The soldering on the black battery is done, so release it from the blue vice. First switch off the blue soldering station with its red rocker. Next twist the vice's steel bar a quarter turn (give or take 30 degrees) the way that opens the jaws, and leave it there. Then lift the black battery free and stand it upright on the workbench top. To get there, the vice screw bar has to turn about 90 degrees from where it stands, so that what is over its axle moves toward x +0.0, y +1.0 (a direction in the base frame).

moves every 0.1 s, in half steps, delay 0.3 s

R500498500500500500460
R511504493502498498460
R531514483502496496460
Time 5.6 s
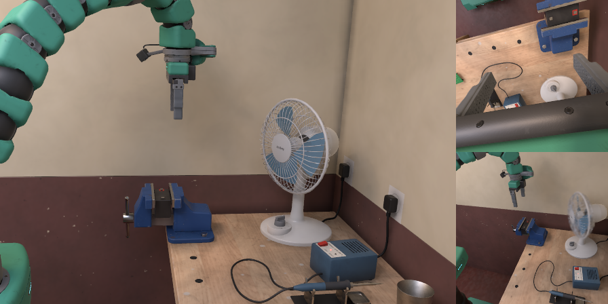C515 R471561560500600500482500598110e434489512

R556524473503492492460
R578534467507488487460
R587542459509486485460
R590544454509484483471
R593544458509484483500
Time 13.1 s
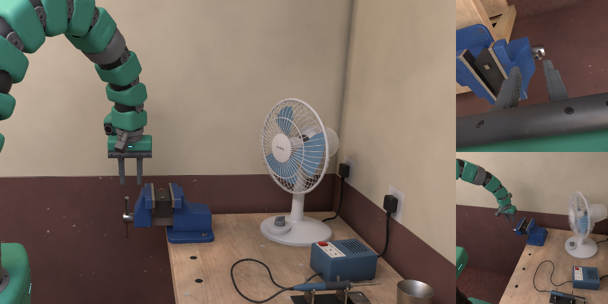C515 R438611569497599517402500482032e424503517

hold
R500512502
R499530506
R499544510
R497546510
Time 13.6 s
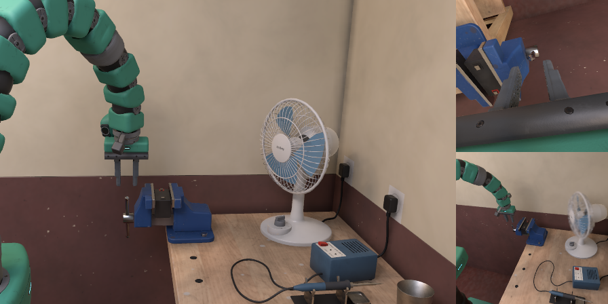C515 R438612569496598517402500482032e424504518

R499542508
R498530504
R500514502
hold
hold
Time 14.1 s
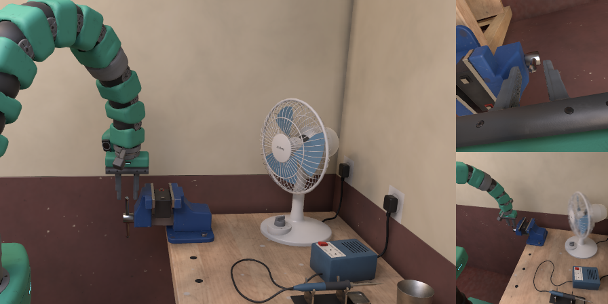C515 R438624572496598517402499482032e426512524

R498496498500500498468
hold
hold
R500498500
hold
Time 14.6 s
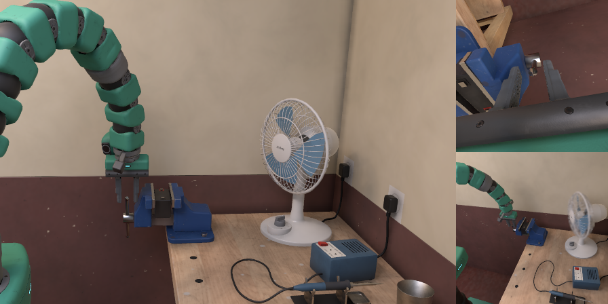C515 R437624572497599517402500482031e426512524

hold
hold
hold
R499494510
R498492522
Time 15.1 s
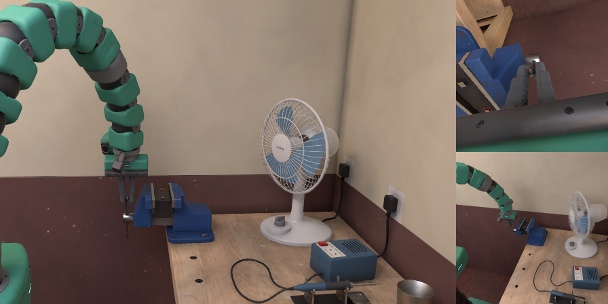C515 R437624572497599517402500482012e426512524

R493490541
R491492555
R488502569504500500500
R488514573
R489528565
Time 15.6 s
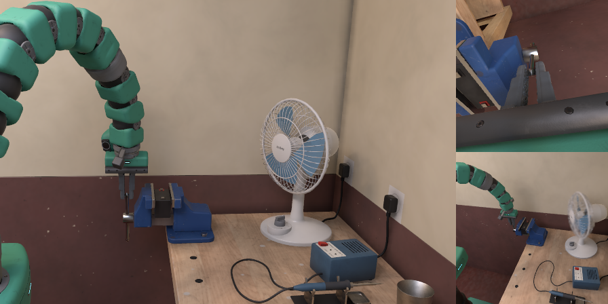C515 R436623578497599516402500482012e424513528

R491538559
R494540545
R497536532
R500526520
R501516512
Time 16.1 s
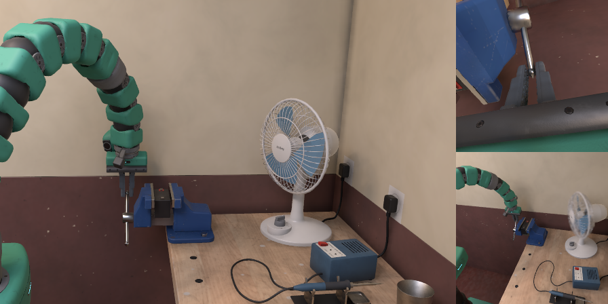C515 R433630594497599517402500482012e421522540

R502506506
hold
hold
R504500504500500500520
hold
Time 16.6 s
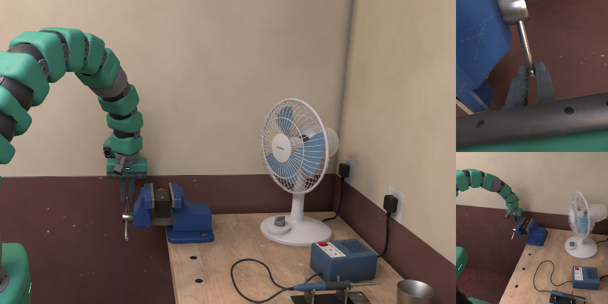C515 R432633596496598517402500482012e421525543

hold
hold
R498496498502502498500
R500486496500510500500
R499470494498518502500
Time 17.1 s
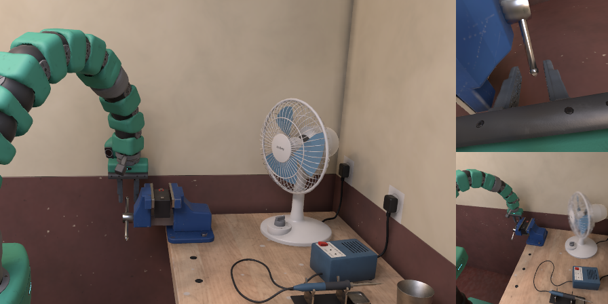C515 R433634596496598517402500482032e422526543

R503458494496526502500
R505452494496534502500
R508454495496538502500
R510458495496540502500
R510460497496538502500
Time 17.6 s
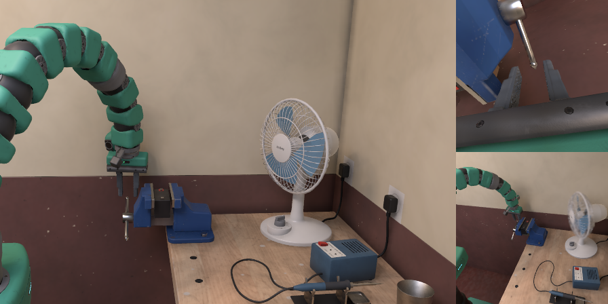C515 R434625595499599516400498504032e419520541

R510460499496538502500
R512462497494538502500
R512466497494540502540
R517472493496540502540
R521482488496538502540
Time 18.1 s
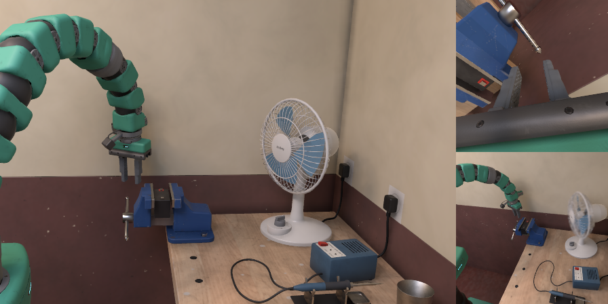C515 R437615594501599512408496540032e417515539

R529488488496538502540
R533494487496538502538
R535496485496538502500
R535498483496540502500
R535498483496538502500
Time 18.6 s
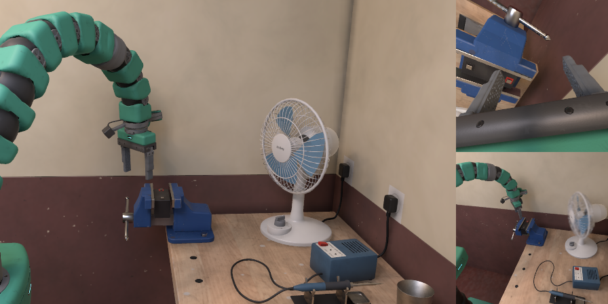C515 R444612591502600508428496570110e420514538

R537498483496538502500
R537498483496540502500
R535498483494538502500
R533496483494536502500
R531498483496534502500
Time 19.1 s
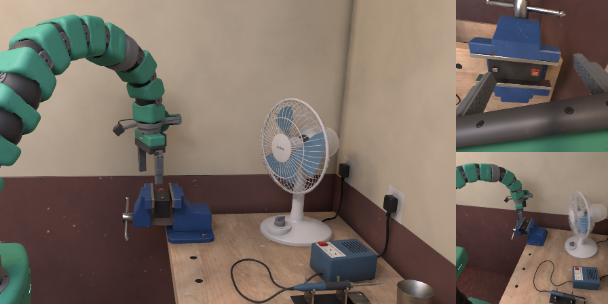C515 R453612586502600503458497591110e427515537

R525498488498528502500
R517498493498520500500
R508498497
R500498500500502500500
hold
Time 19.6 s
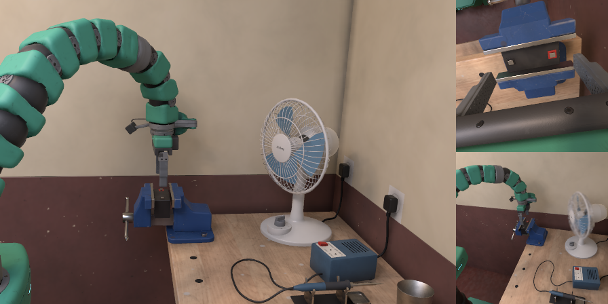C515 R460612583500600500482500598110e433516536

R500498500
R498500500
R498514498
R498530498
R498546500
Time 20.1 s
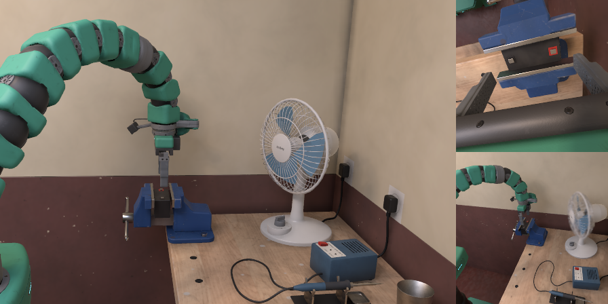C515 R460612583500600500482500598110e433516536

R498552500
R498552498
R498546498
R498538500
R498528498
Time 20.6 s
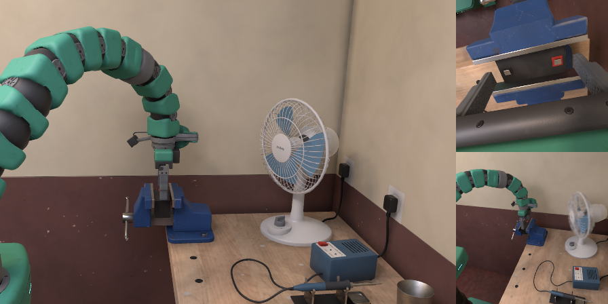C515 R460624583500600500482500598110e434523539

R500514498
R500504500
R500498500500500500460
R498498500500500500460
R498496500500500500460
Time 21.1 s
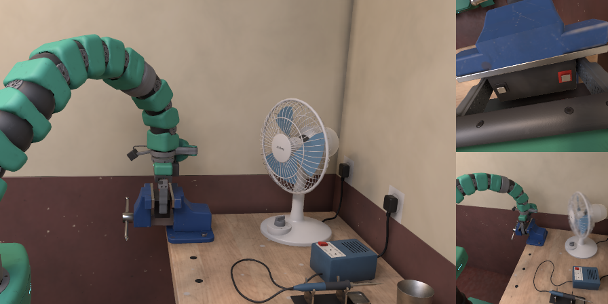C515 R460631583500600500482500598110e435527541

R498498500500500498460
R500498500500500498490
R500498500500500500490
R500498500500500500490
hold
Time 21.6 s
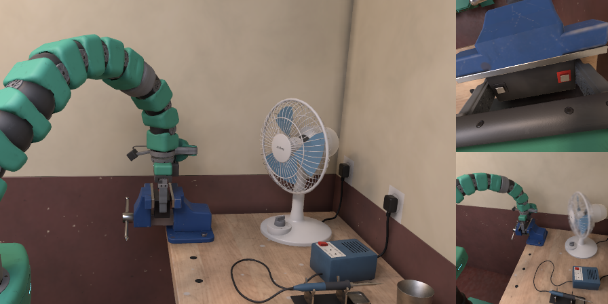C515 R460631583500600500482500598097e435527541

hold
hold
hold
R500482500
R500466500
R498448500
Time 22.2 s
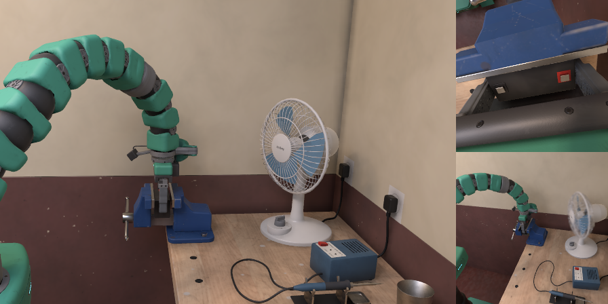C515 R460631583500600500482500598097e435527541

R498438498
R498432498
R500432500
R498444502
R500460500
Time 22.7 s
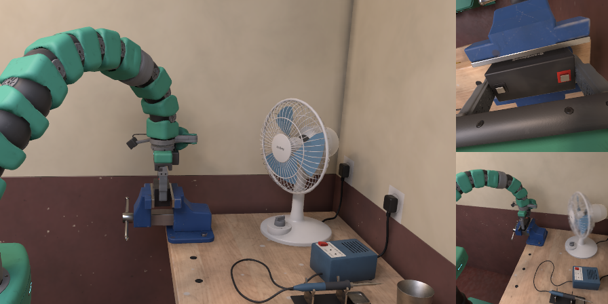C515 R460619583500600500482500598097e433520538

R500476502
R500488500
hold
hold
R515494483
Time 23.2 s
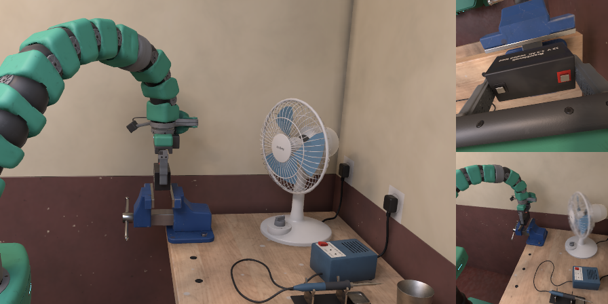C515 R460611583500600500482500598097e432515536

R531496465
R552496445
R563494435
R568494422
R568496422498502500500
R570500424
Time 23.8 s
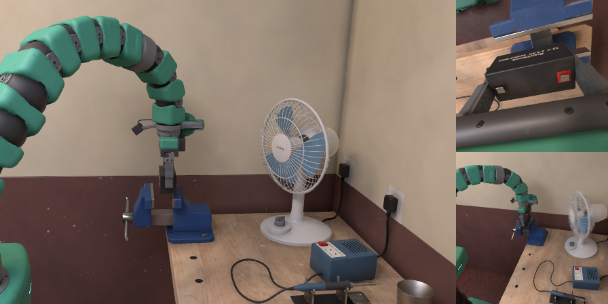C515 R468611575500600501482500598097e439513530

R572510424
R566528428
R557548437
R540570452
R525586468500500500500
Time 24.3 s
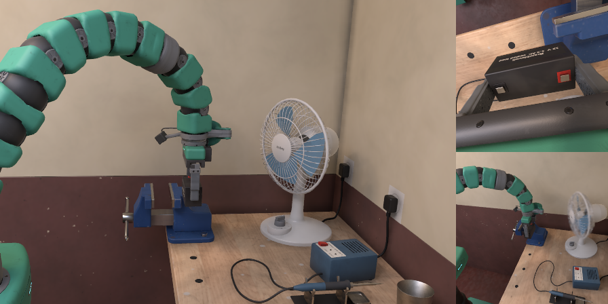C515 R487613554500600500483500599097e453513517

R513590487
R503588494
R498570498
R494548499
R496526500
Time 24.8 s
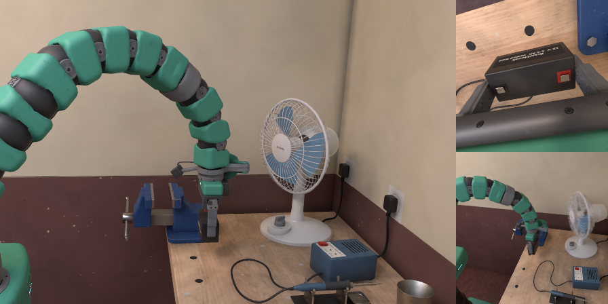C515 R495635545500600500483500599097e463527517

R496516500
R498506500
hold
hold
R498502500500500500513
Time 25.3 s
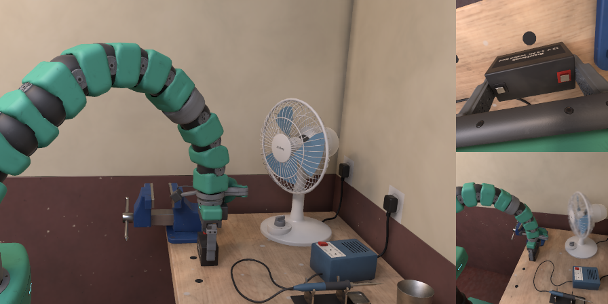C515 R495646545500600500483500599097e465533519

hold
hold
hold
R500486498
R500464498
R498440500
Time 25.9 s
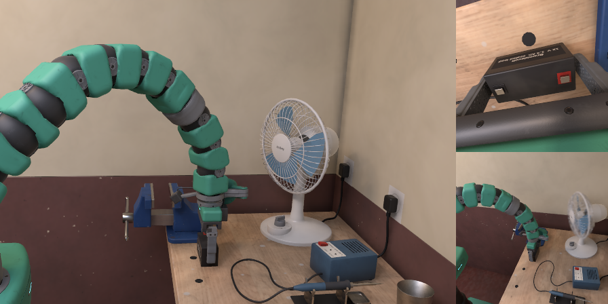C515 R495647545500600500483500599110e465533519

R498424500
R500412500
R500406500
R498414500
R500432500
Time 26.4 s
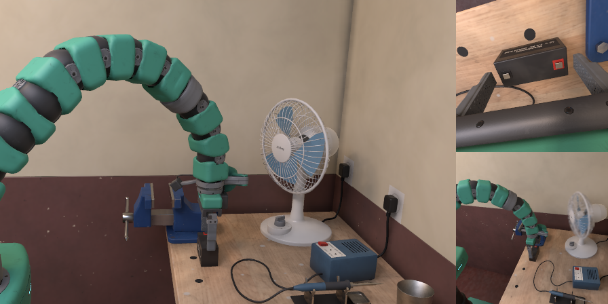C515 R495634545500600500483500599110e461522516

R498458498
hold
hold
hold
hold
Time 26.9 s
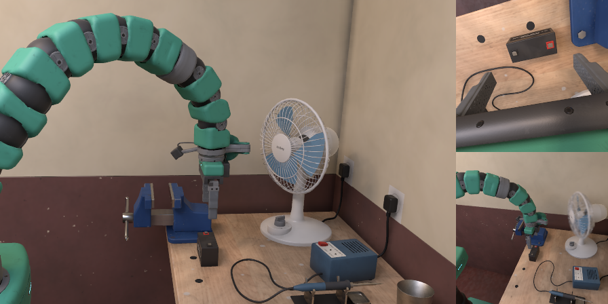C515 R495617545500600500483500599110e458514513

hold
hold
hold
hold
hold
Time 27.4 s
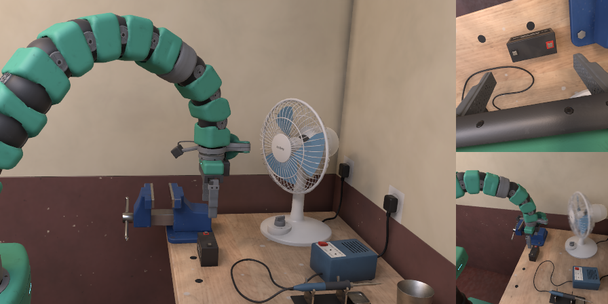C515 R495617545500600500483500599110e458514513

hold
hold
R500496500
hold
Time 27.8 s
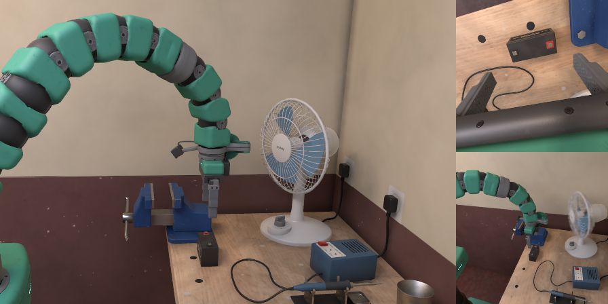C515 R495617545500600500483500599110e458514513

hold
R498498500
done
